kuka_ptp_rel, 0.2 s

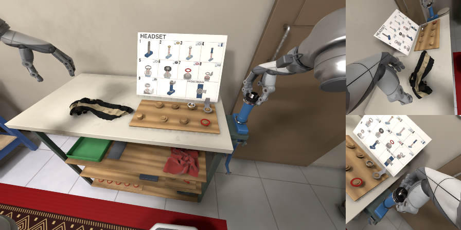R joints 131 87 -121 138 77 -50 68, 544 -239 132, 0 0 -100, 97 23 0, 43, tips 14 20 134, 26 80 136, 7 78 136, -11 44 71. L joints 51 96 -24 98 121 -80 -26, 554 481 177, 0 0 -100, -64 77 0, 81, tips 11 -2 134, 25 -100 136, 7 -100 135, -11 -100 131. Torso joints 483. Base. Head 5 42. Camera 137 8 391, 74 7 -67, 9 -100 0

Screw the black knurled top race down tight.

R: PTP_REL {A1 0.28, A2 -2.92, A3 0.75, A4 0.90, A5 -1.40, A6 -7.78, A7 14.62}
R: GRIP(25.7)
R: SET_thumb({thumb_x 1.5, thumb_y 17.7, thumb_z -3.4})
R: SET_index({index_x -1.1, index_y -9.7, index_z -2.3})
R: SET_middle({middle_x 0.0, middle_y -5.2, middle_z -2.6})
R: SET_ring({ring_x 0.0, ring_y 0.3, ring_z -1.4})
L: PTP_REL {A1 -0.01, A2 0.05, A3 0.02, A4 0.04, A5 0.03, A6 0.01, A7 0.01}
L: GRIP(81.2)
